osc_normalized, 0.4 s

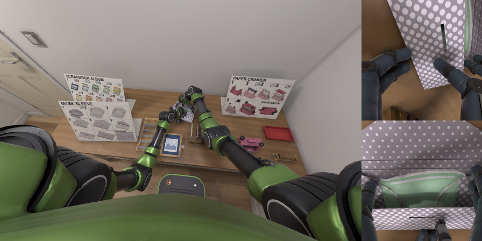R 678 34 22, 9 -4 -100, -19 -98 2, 126, tips 0 -75 145, 12 74 147, -12 74 146. L 582 41 27, 29 -22 -93, 74 -56 36, 31, tips 0 25 146, 12 -23 146, -12 -23 146. Base. Head 6 60. Camera 96 8 827, 50 5 -87, 10 -99 0

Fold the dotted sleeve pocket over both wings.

[0.002, 0.000, -0.002, 0.000, 0.000, 0.000, -0.86, 0.000, 0.002, 0.009, 0.000, 0.000, 0.000, 0.000, 0.000, 0.000, -0.026, 0.011, 0.020, 0.000, 0.000, 0.000, 0.42, 0.000, -0.018, -0.011, 0.000, 0.000, 0.000, 0.000, 0.000, 0.000, 0.000, 0.000, 0.000, 0.000, 0.000]
